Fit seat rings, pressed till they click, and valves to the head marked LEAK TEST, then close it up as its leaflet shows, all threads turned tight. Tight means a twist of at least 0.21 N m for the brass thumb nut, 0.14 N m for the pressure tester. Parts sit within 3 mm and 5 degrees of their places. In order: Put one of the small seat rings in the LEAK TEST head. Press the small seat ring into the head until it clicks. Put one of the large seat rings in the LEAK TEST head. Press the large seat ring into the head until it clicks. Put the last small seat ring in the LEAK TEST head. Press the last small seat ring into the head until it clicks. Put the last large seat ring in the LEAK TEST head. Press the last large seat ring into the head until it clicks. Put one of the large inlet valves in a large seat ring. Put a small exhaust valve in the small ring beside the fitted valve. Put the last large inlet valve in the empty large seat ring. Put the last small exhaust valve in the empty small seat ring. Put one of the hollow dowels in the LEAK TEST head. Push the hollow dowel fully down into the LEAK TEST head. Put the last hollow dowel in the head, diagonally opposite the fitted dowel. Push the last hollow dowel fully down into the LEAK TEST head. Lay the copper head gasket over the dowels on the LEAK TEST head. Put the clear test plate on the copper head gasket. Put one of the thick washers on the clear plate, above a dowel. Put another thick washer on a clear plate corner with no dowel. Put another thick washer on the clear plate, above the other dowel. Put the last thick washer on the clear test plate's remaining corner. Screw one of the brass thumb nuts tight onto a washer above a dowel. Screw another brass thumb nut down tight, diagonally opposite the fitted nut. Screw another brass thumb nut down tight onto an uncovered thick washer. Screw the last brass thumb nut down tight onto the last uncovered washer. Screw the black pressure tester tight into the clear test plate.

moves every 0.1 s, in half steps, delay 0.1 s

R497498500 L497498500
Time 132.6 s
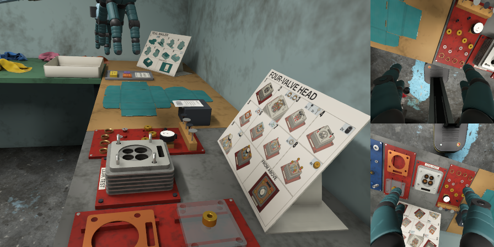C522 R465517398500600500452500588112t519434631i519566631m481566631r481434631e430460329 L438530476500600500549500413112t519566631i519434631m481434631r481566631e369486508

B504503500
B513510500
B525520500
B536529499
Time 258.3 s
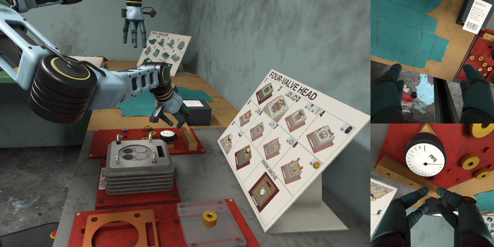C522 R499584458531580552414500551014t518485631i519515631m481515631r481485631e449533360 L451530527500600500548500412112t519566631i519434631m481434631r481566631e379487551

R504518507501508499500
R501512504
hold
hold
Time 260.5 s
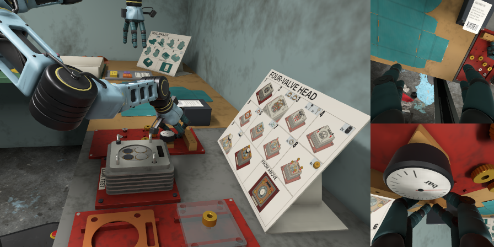C522 R500592459533579551416500554011t519487631i519515631m481507631r481490631e448537362 L450530527500600500548500412112t519566631i519434631m481434631r481566631e379487551

Rr500505500
Rt500504499i500495499m500495498r500505498
Rt500506498i500493498m500493497r500507497
Ri500493498
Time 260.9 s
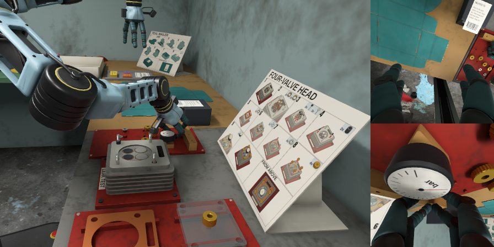C522 R500592458534579551416500555009t519488631i519514631m481505632r481492632e448537362 L450530527500600500548500412112t519566631i519434631m481434631r481566631e379487551

Rm500493497
Ri500493498
hold
hold
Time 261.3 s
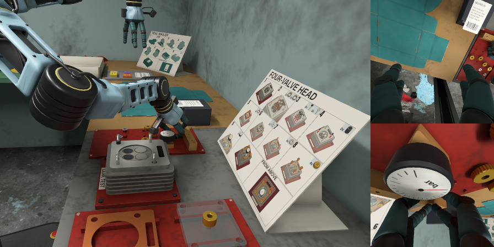C522 R500592459534579551416500554008t519489631i519513631m481505631r481492631e448537362 L451530527500600500548500412112t519566631i519434631m481434631r481566631e379487551

R497482500
R496460496500496500500
R493430476500486500500i500495498m500494497r500506497
R488414450500470500500t500503499m500495498r500505498
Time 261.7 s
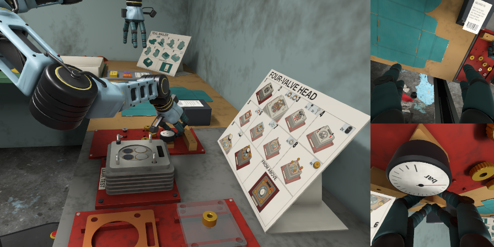C522 R500589458533579552416500554007t519489631i519513631m481505631r481492631e448535360 L451530527500600500548500412112t519566631i519434631m481434631r481566631e379487551

R482412418500450500500
R478418391500434500500
R476430371500422500500i500494498m500494497
R473440362500416500500t500504499m500493497r500506497
